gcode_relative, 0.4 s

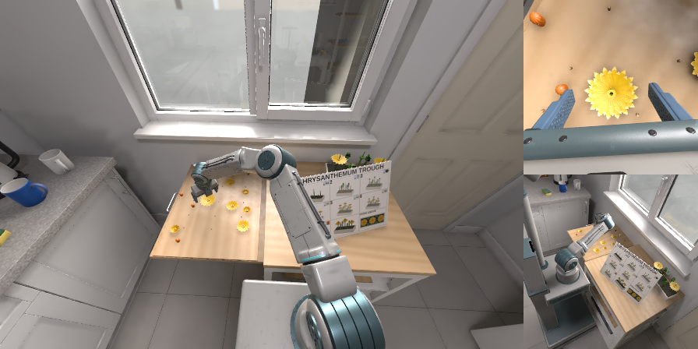R 574 463 21, 23 19 -95, 65 -76 0, 98. Base. Head 3 46. Camera 4 154 769, 70 3 -72, 5 -100 0

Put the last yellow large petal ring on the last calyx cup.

G91 G1 X-1.2 Y-0.8 Z-22.5
